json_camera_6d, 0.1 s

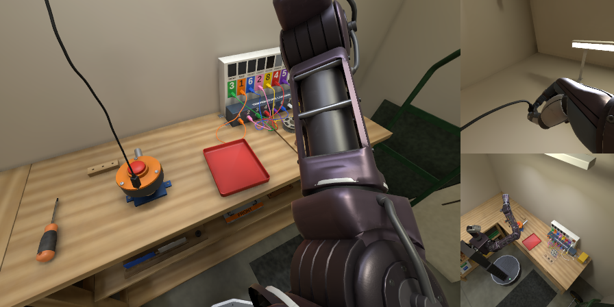R -214 -338 146, -84 7 54, -50 -51 -70, 2, tips 13 29 104, 13 49 105, 6 38 53, -8 35 47, -18 35 43. Base. Head -37 46. Camera 547, 0 -69 -72
{"arm": {"position": [-0.214, -0.338, 0.146], "rotation": [-0.231, 0.854, -0.465, -0.498, -0.515, -0.698], "gripper": 0.002, "thumb": [0.013, 0.029, 0.104], "index": [0.013, 0.049, 0.105], "middle": [0.006, 0.038, 0.053], "ring": [-0.008, 0.035, 0.047], "little": [-0.018, 0.035, 0.043]}, "base": [0.000, 0.000, 0.000], "head": [-0.644, 0.803]}

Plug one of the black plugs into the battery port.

{"arm": {"position": [-0.200, -0.337, 0.140], "rotation": [-0.225, 0.855, -0.468, -0.487, -0.515, -0.706], "gripper": 0.001, "thumb": [0.015, 0.046, 0.098], "index": [0.016, 0.032, 0.097], "middle": [0.006, 0.038, 0.052], "ring": [-0.008, 0.035, 0.048], "little": [-0.018, 0.034, 0.043]}, "base": [0.000, 0.000, 0.000], "head": [-0.644, 0.803]}
